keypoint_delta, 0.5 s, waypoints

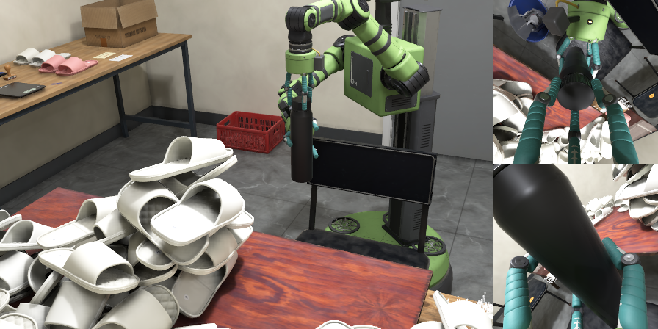R 139 628 1431, 10 0 -100, -100 -1 -10, 86. L 124 511 1452, 0 100 1, 77 0 64, 52. Camera 826, -2 43 90, 100 6 0

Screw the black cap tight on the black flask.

R501497503489500500516502500 L501500501494500479505500519
